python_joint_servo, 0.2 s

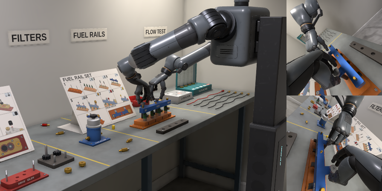R joints 53 55 -81 109 51 -34 21, 525 -49 122, 0 0 -100, 55 84 0, 32, tips 14 22 123, 26 72 124, 6 70 125, -13 41 61. L joints 46 49 -59 95 95 -59 -56, 529 82 126, 1 0 -100, 11 99 0, 25, tips 17 -24 123, 26 -75 125, 6 -56 118, -13 -41 62. Torso joints 827. Base. Camera -554 1516 544, 59 -78 -21, -80 -60 0
right.servo_j([0.921, 0.964, -1.416, 1.905, 0.886, -0.594, 0.361])
right.gripper.move(0.032)
right.move_thumb(0.014, 0.022, 0.123)
right.move_index(0.026, 0.072, 0.124)
right.move_middle(0.006, 0.070, 0.125)
right.move_ring(-0.013, 0.041, 0.061)
left.servo_j([0.808, 0.848, -1.029, 1.658, 1.651, -1.021, -0.972])
left.gripper.move(0.025)
left.move_thumb(0.017, -0.024, 0.123)
left.move_index(0.026, -0.075, 0.125)
left.move_middle(0.006, -0.056, 0.118)
left.move_ring(-0.013, -0.041, 0.062)
torso.move(0.827)
base.move(0.000, 0.000, 0.000)

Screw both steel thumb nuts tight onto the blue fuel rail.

right.servo_j([0.923, 0.963, -1.418, 1.900, 0.894, -0.590, 0.354])
right.gripper.move(0.030)
right.move_thumb(0.016, 0.023, 0.124)
right.move_index(0.026, 0.070, 0.125)
right.move_middle(0.006, 0.069, 0.125)
right.move_ring(-0.013, 0.040, 0.066)
left.servo_j([0.810, 0.836, -1.034, 1.641, 1.653, -1.024, -0.979])
left.gripper.move(0.038)
left.move_thumb(0.016, -0.023, 0.124)
left.move_index(0.026, -0.071, 0.125)
left.move_middle(0.006, -0.086, 0.125)
left.move_ring(-0.013, -0.040, 0.065)
